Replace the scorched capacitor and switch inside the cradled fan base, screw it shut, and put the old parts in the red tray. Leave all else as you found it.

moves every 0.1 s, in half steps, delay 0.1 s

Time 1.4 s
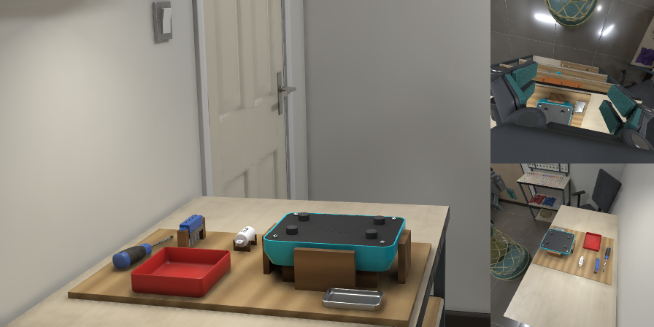C512 R606549549500600500460500409112e688456628

hold
B504500501
B513500505
B525500509
B537500514
B547501518
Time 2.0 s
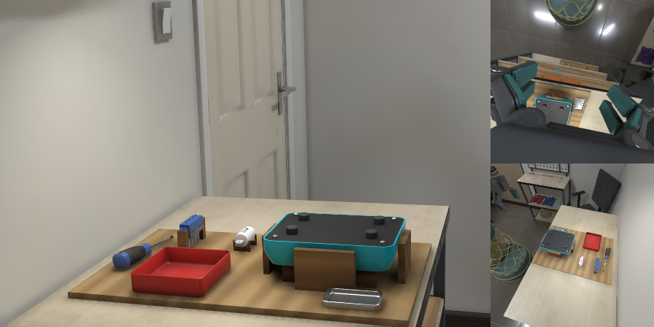C512 R601549549500600501461500408112e682456629

B555501521
R499500498 B562501521
B564501522
B563501523
B559501522
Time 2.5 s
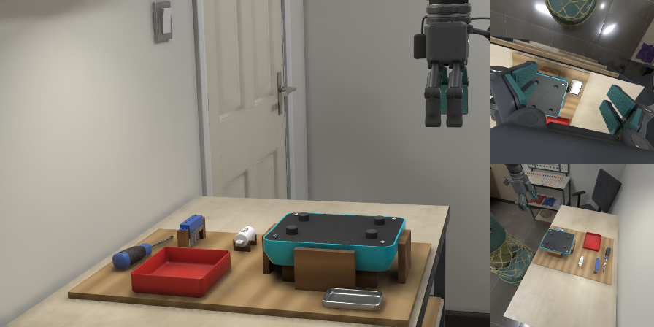C512 R568549550500600500469500405112e647456636

R501498497 B554501520
B546501516
B535501512
B523500508
B511500503
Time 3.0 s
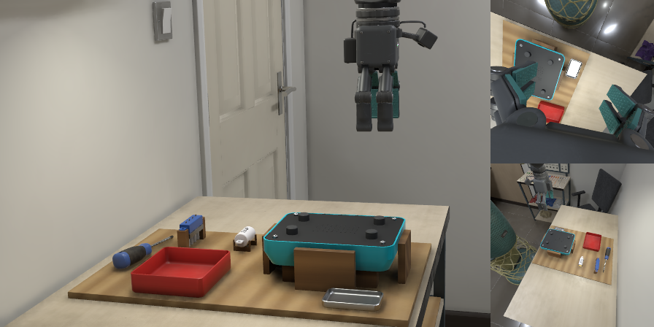C512 R545549548500600500475500403112e615456639

hold
hold
hold
hold
hold
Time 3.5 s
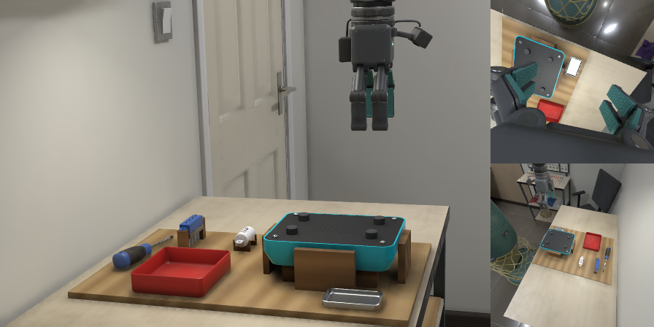C512 R544549548500600500475500403112e612456640

hold
R457516524500484500460
R414532547500466500460e436548537
R393542560500460500460e424562545
R395540559500462500460e431562541
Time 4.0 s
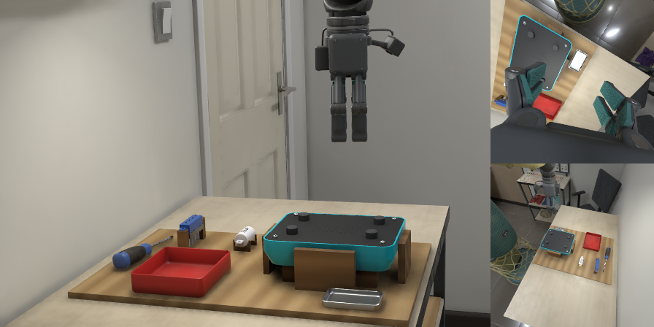C512 R535552553500600500487500401094e605461643

R402536555501460502472e436562535
R400538555501460502500e439562532
R395540559501460502500e440564528
R397540558501460502500e445566524
R398538556501460502500e445568520
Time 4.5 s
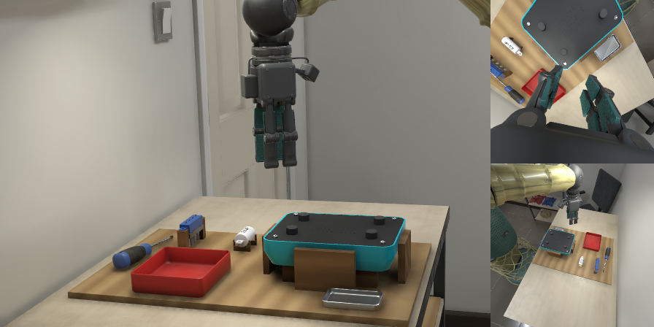C512 R504564570500600500528500404044e587478653

R398538556501460502500e448568515
R398538556501462502500e451566510
R398538556501460502500e451568503
R400538555501460502500e451568497
R400538555501460502500e453568490
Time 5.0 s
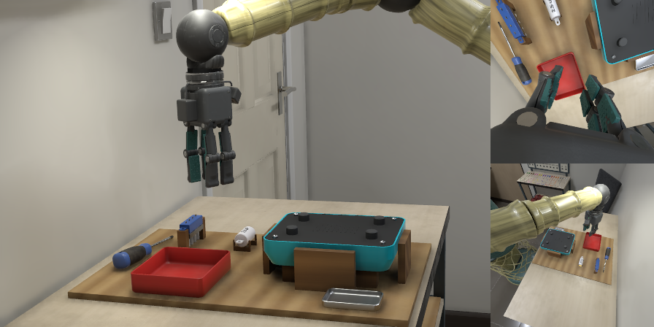C512 R477574586501600500561499421044e573498656

R396538556501460502500e453572484
R396538556501460504500e453574477
R398538554501460504500e452576467
R403536552501462502500e452578456
R427534540501470502500e462564462
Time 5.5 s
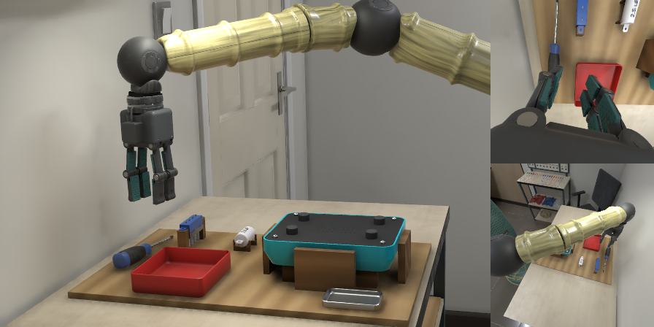C512 R449584601501600499586499448044e559518651

R452532526501478504500
R476516512503488503500
hold
R499496498
hold
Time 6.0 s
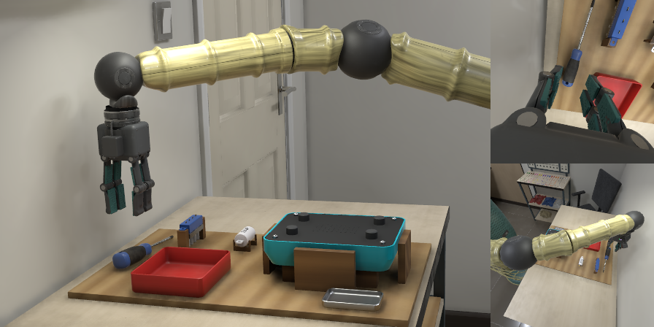C512 R440590606501600500592500460044e553529644

hold
hold
hold
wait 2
R499498498
hold
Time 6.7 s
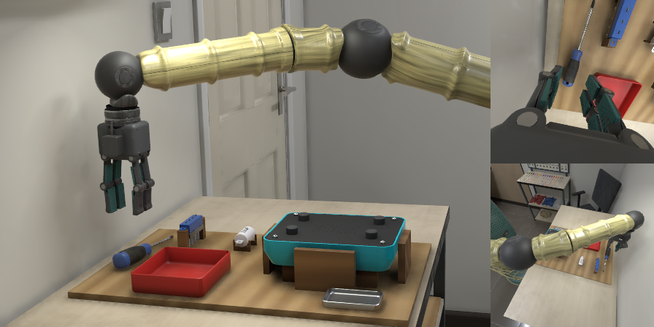C512 R440590606500600500592500460044e554529644

R499500498
hold
R500500500
R500502500
R500522500
R499546498
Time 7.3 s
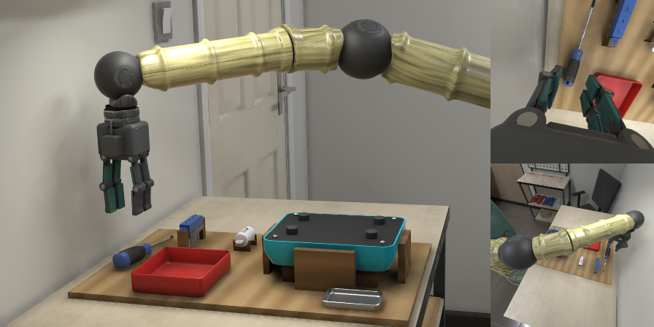C512 R440590606500600500592500460044e553529644

R497564499500502500500
R498572501e493536511
R502572499
R502564499
R500546500
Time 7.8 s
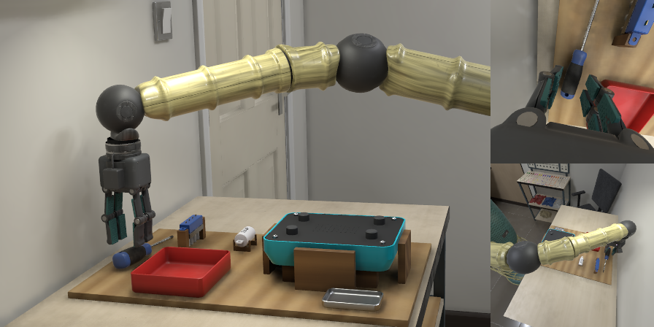C512 R439606606500600500591500459044e552536646

R499526498
R501512497
R502504499
hold
hold
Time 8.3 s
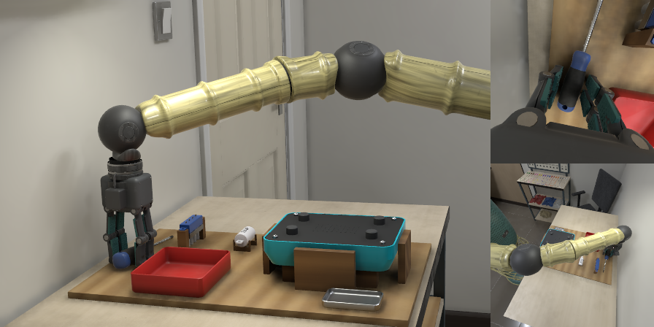C512 R439614606500600500591500459044e551539646

hold
R499504498
R499508498
R500512500
R502512499
R500500500
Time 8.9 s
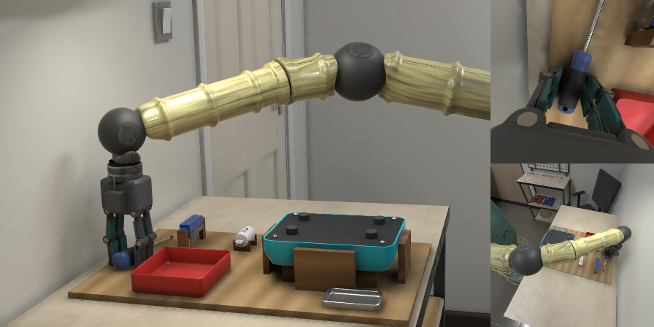C512 R439615606500600500591500459044e551540646

hold
hold
hold
hold
hold
R503496501500500500460
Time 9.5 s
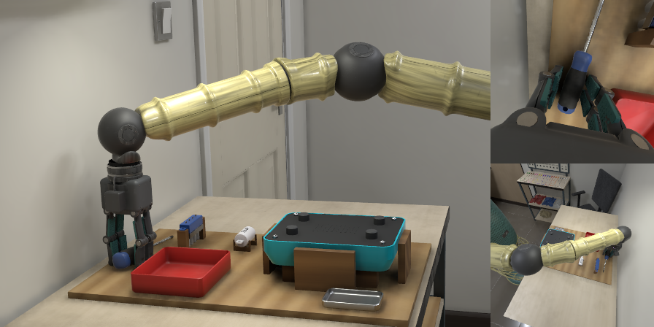C512 R439615606500600500591500459044e551540646

R503492501500500500460
R503492501500500500460
R500496500500500500467
hold
hold
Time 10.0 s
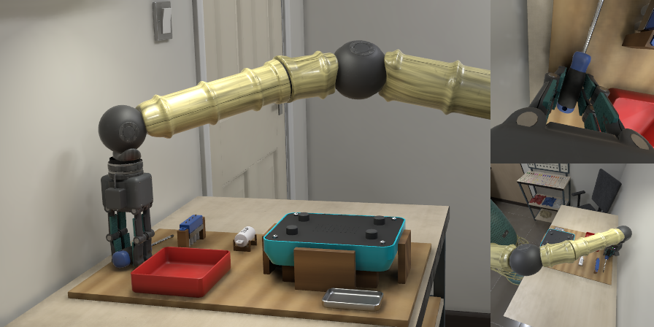C512 R439614606500600500591500459032e551539646

hold
hold
hold
R502500499
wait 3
R502482499
R502466499
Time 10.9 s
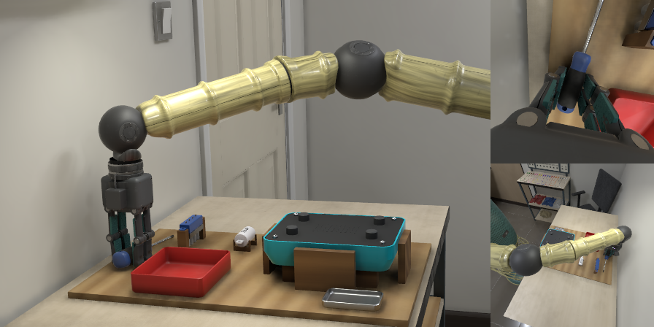C512 R440614606500600500591500459032e551539646

R500456500
R500458500
R500460500
R502460499
R504458499e507484502
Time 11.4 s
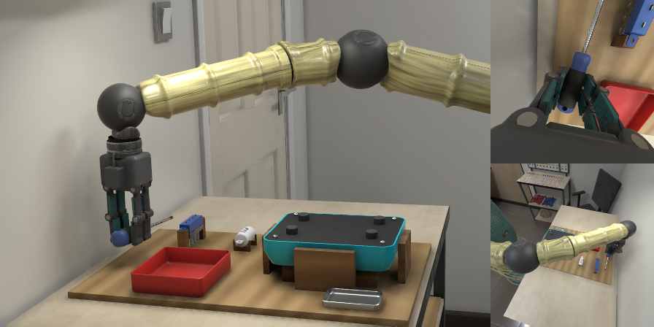C512 R440603606500600500591500459032e552534646

R506456498500504500500e509484508
R502462508494524502500
R497466518489546506500
R500472527488556508500
R509476533490558509500
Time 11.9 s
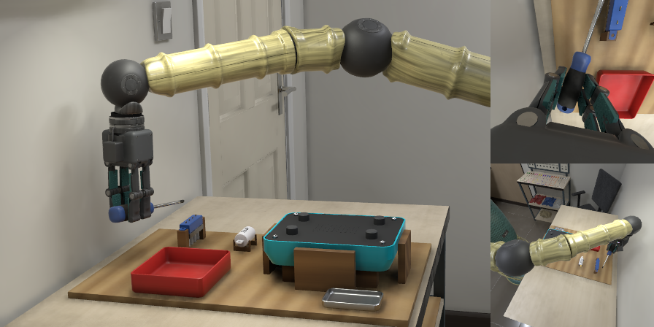C512 R440593608498600496583500444032e555528649

R518480536491558511500
R524480541491556511500e545458568
R530482547491556511500e549456568
R535484552494556513500e556448562
R546484552495556512500e560440556
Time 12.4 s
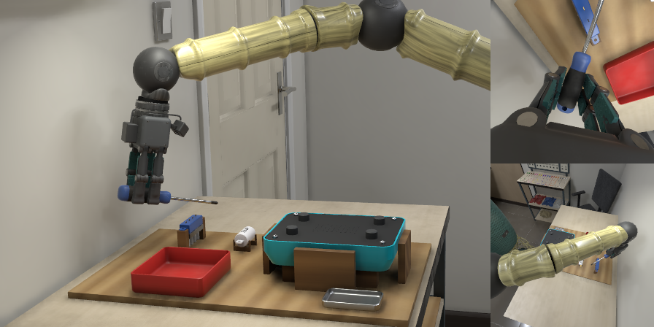C512 R446588620482598493537500407032e565517665

R553486552497558511500e563438547
R560488554498558513500
R564492555500556513500
R573492552502556512500
R580494548504558511500e565422498
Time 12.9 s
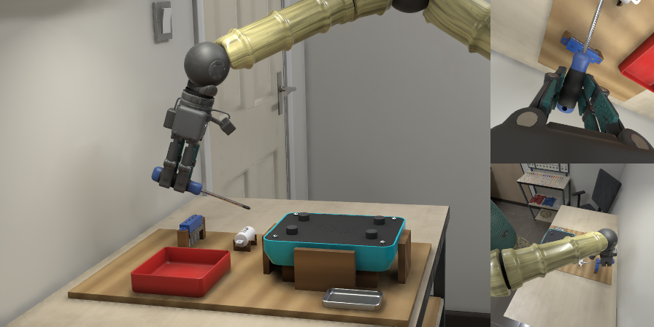C512 R462586635468594505484499401032e583499677

R586494544506558511500
R591496542507558510500
R600496535509558510500e556420453
R605494527509558508500
R608494522511558507500
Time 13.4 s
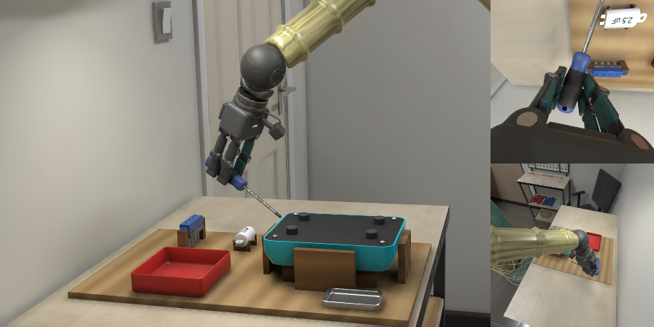C512 R487585646465589529435499424032e601476671

R610496515513558506500e539434420
R613498506514560504500e533444418
R613498499514560504500e525452414
R613498493513558502500e520458412
R615498484515558501500e516466413
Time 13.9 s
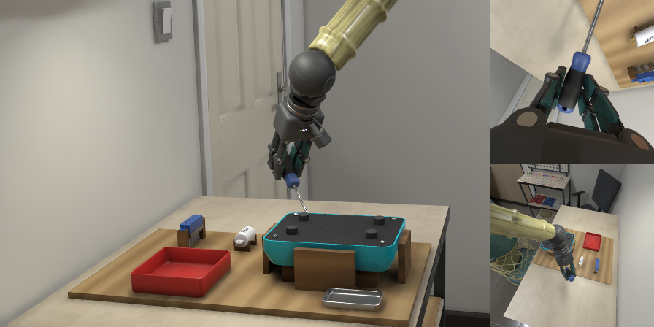C512 R514585649479584551407499463032e612459651

R612498477515558500500e510474415
R610500469514560498500e505482417
R601500461513560496500e495490420
R585504458513554494500e486498429
R550510465509534495500e481506454
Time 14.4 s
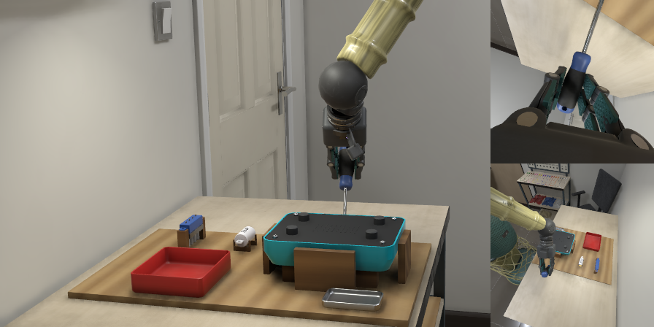C512 R544585643510576564401499516032e616452629

R514514477503514497500
R497514484
R494510489
R498504492
hold
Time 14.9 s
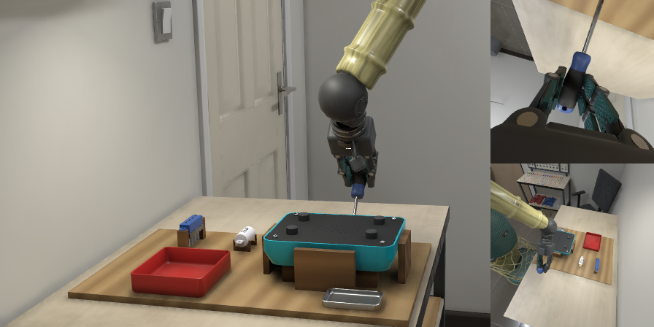C512 R550588637521573565405500532032e612454621

hold
hold
R496494489490500503500
R493488479481500506500
R492478475473500509500e537486568
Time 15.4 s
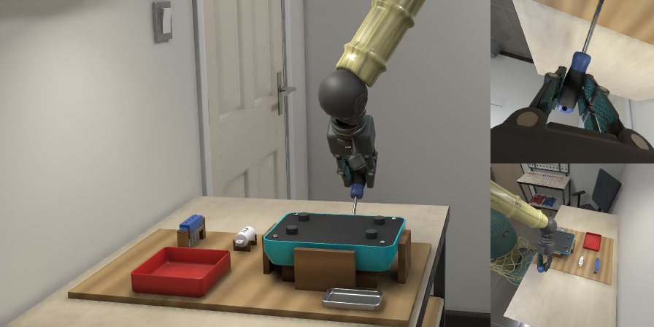C512 R550587635520576561405500531032e613453623

R491474471468500510500e543488583
R490474468464500512500e549492594
R492478469462500512500e545500595
R491480471464500512500e540506592
R489482472464500512500e535512590
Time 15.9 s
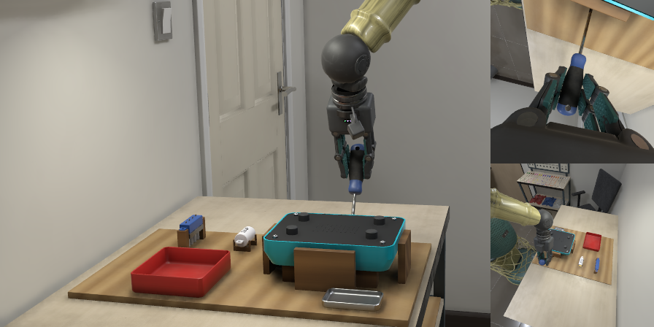C512 R547581628512592537405500531031e623451642

R488484470464500512500e533516588
R490486470464500512500e531520589
R493488471464500512500e528526588
R491490473464500512500e526532588
R493492477464500512500e522538589
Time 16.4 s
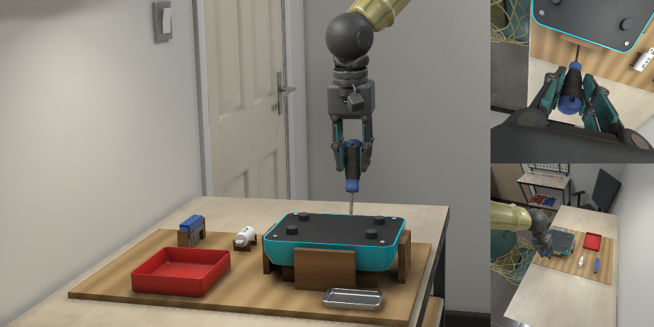C512 R545577621502600506405500531032e631455664

R493494479464502512500e522540588
R496498489470500510500e518540576
R499500496477500507500e516536562
R499500498487500504500e510522539
R499492496e504506511
